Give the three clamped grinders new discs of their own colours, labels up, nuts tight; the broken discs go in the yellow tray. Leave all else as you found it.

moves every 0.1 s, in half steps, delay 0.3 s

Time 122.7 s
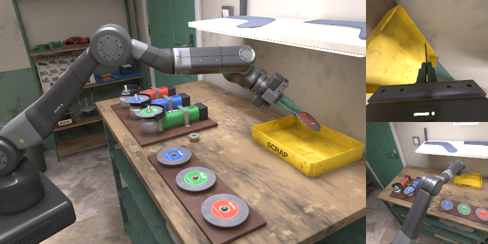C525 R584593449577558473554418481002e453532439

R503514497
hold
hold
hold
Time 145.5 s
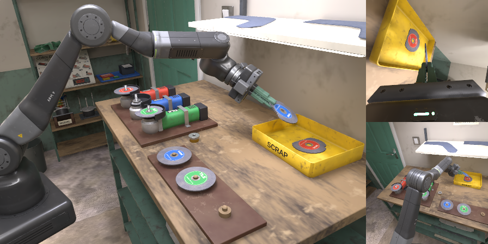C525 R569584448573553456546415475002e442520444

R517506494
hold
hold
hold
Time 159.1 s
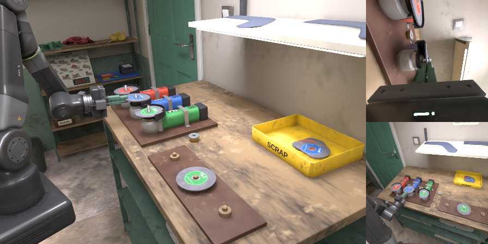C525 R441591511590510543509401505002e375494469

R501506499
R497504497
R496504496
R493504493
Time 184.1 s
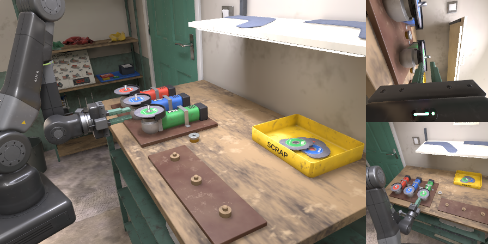C525 R449589475590500543500400500016e390496467

R512452508499490510500
R517450514492486512500
R523450516485484513500
R522458515481484512500
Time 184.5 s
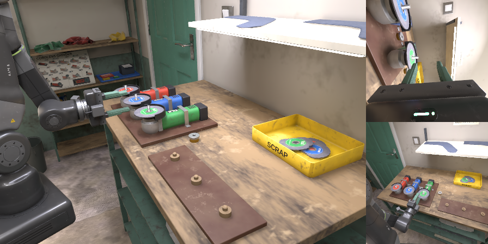C525 R450578475589504546504400500048e371485436

R517468511481486509500
R510482507486492506500
hold
hold
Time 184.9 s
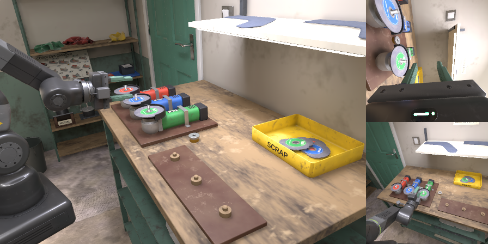C525 R454568478583516554511401512048e355486417

hold
hold
hold
hold
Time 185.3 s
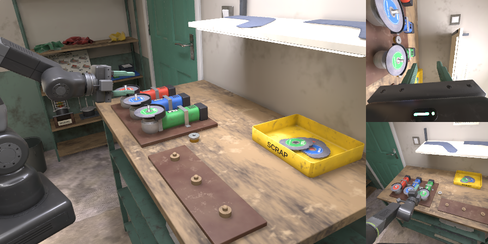C525 R455566479581520555513402516048e353486415

R504502504500498503500
R510504512499498504500
R518508519495498509500
R528512526493496513500
R535516530491496519500
R542520534488496522500
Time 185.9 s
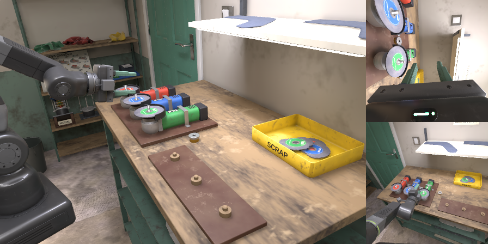C525 R457567481580523556516403518048e355485417

R547522535487496526500
R552526532484496529500
R555526529481496532500
R559528522480498533500
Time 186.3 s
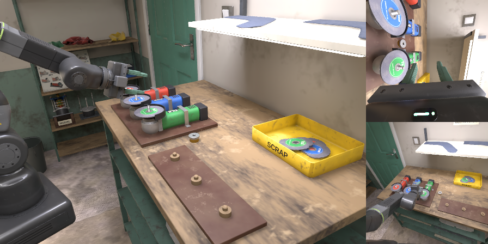C525 R465571488573540556530408526048e362485424

R560528512480500536500
R559528501477502536500
R558526491476502538500
R556526478476504538500
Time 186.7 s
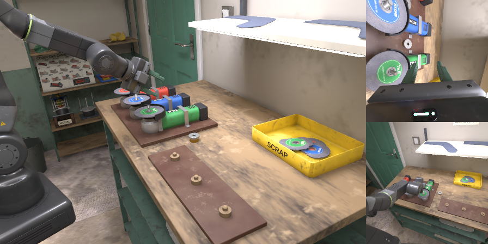C525 R478577493559564549551423539048e374485434

R553522467476506538500
R545516460474508536500
R539512455473510535500
R534508449474512533500
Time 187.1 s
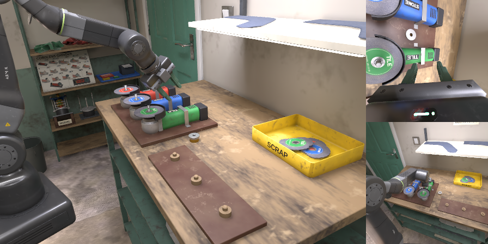C525 R490583489539585535570448549048e390489442

R529504448477512531500
R524500448480510528500
R517496453483510525500
R511494459484510520500
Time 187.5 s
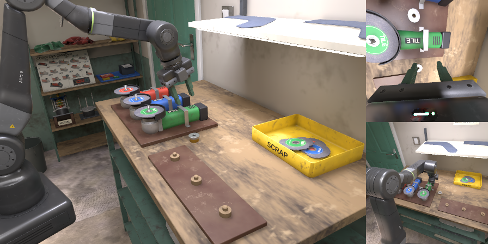C525 R498585479519597515584476550048e404494446

R509494464488508516500
R506496473490506510500
R502496483493504507500
R500496492
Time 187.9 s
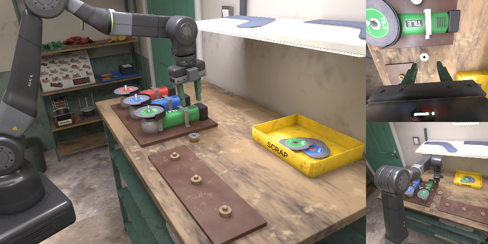C525 R502584470503600503589495545048e413499448

hold
R497500500500500500500
hold
hold
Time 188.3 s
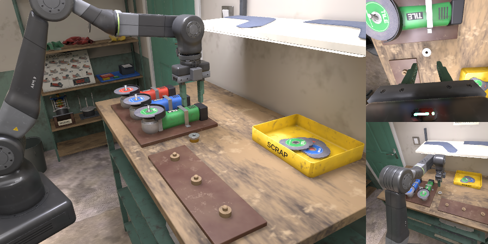C525 R502584467500600500590500544048e415500448

hold
hold
R496496499
hold
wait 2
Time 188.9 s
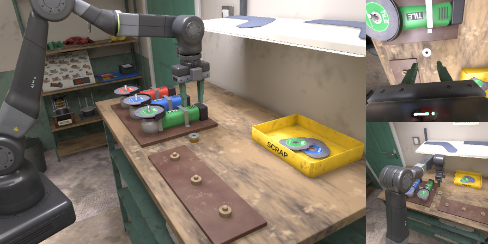C525 R502584468500600500590500544048e415500448

R497516500
R497540500
R497574500
R497596500
R497602500
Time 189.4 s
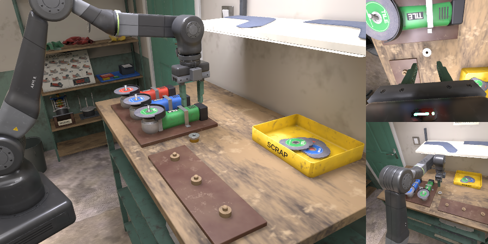C525 R502586467500600500590500544048e416500449

R497590500
R497564500
R497538500
R497516500
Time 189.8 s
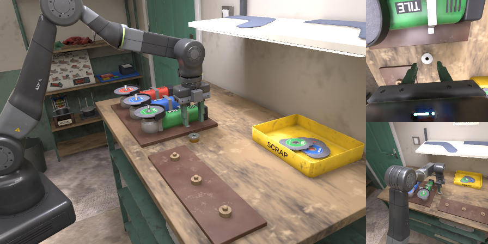C525 R502606468500600500590500544048e423505451

hold
hold
R499498499500500500460
R499498499500500500460
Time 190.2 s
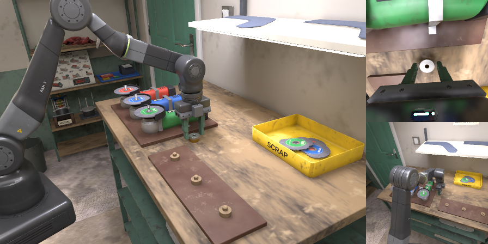C525 R502614468500600500590500544048e425506452

R499498499500500500460
R497498500500500500463
hold
hold
